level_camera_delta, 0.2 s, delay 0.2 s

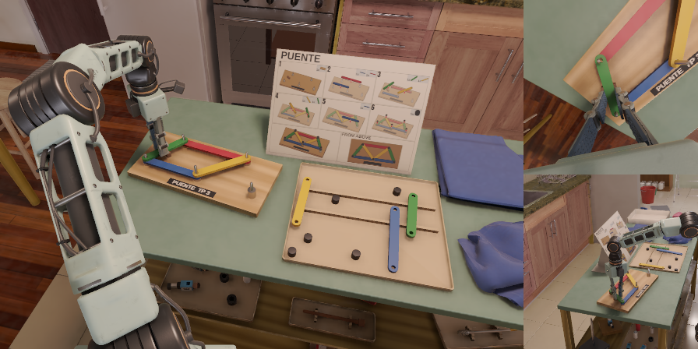R -280 689 768, 0 100 0, 61 0 -79, 20. Base. Camera 748, 0 72 69, 100 0 0

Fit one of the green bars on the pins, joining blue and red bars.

R500501500500500500512 B500500500
